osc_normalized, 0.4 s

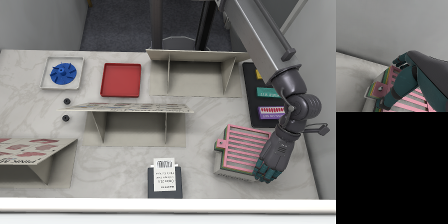R 909 188 169, 1 6 -100, 91 -41 -2, 93, tips 15 -11 122, 21 104 119, 4 106 122, -13 105 119, -28 102 98. Base. Camera 1035 -166 902, -40 4 -92, 3 100 3

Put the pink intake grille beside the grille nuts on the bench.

[0.000, 0.000, 0.000, 0.000, 0.000, 0.000, -0.90, 0.003, 0.036, -0.001, 0.000, -0.062, 0.013, 0.000, -0.051, 0.000, 0.000, -0.009, -0.002, -0.001, -0.026, 0.016, 0.000, 0.000, 0.000]
